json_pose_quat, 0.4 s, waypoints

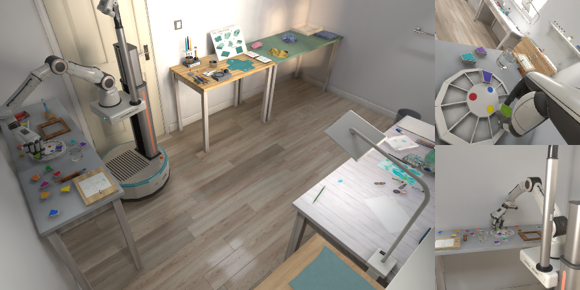R 681 165 40, 11 6 -99, -33 94 3, 18, tips 21 39 176, 21 91 178, 10 64 89, -14 61 79, -31 59 72. Base. Camera 939 1868 1196, -58 -51 -64, -66 75 0
{"arm": {"position": [0.681, 0.165, 0.040], "rotation": [0.058, -0.169, 0.984, 0.023], "gripper": 0.018, "thumb": [0.021, 0.039, 0.176], "index": [0.021, 0.091, 0.178], "middle": [0.010, 0.064, 0.089], "ring": [-0.014, 0.061, 0.079], "little": [-0.031, 0.059, 0.072]}, "base": [0.000, 0.000, 0.000]}

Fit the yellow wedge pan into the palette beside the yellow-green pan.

{"arm": {"position": [0.681, 0.165, 0.048], "rotation": [0.060, -0.168, 0.984, 0.023], "gripper": 0.036, "thumb": [0.022, 0.024, 0.176], "index": [0.022, 0.107, 0.178], "middle": [0.009, 0.062, 0.097], "ring": [-0.014, 0.059, 0.085], "little": [-0.031, 0.058, 0.076]}}
